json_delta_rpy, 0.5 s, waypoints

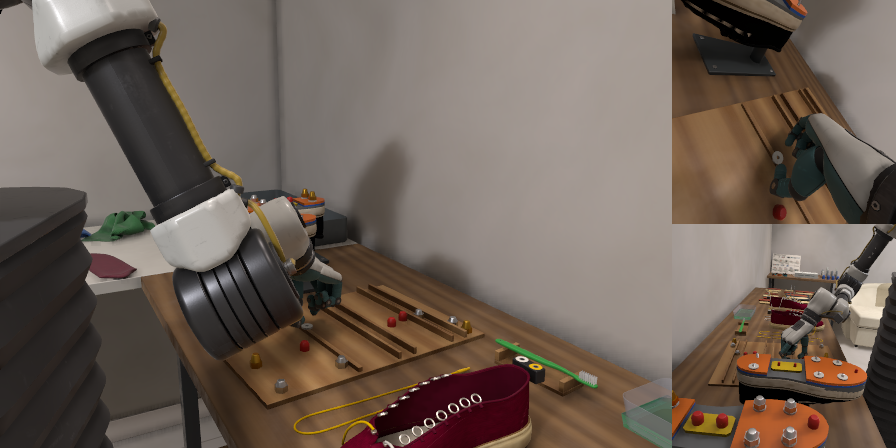R 366 -410 27, 0 0 -100, 83 -56 0, 17, tips 17 24 107, 17 70 108, 7 44 74, -10 40 66, -21 39 59. Base. Camera -530 -368 418, 97 -10 -24, -10 -99 -1

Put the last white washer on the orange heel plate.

{"arm": {"position": {"x": 0.3, "y": -0.5, "z": -17.3}, "thumb": {"thumb_x": -0.1, "thumb_y": 0.2, "thumb_z": 0.0}, "index": {"index_x": -0.6, "index_y": -0.2, "index_z": -0.1}, "middle": {"middle_x": 0.0, "middle_y": 0.0, "middle_z": 0.1}, "ring": {"ring_x": -0.1, "ring_y": 0.0, "ring_z": -0.1}, "little": {"little_x": 0.8, "little_y": 0.1, "little_z": -0.6}}, "base": {"forward": -0.1, "left": -0.1, "turn_left": 0.0}}
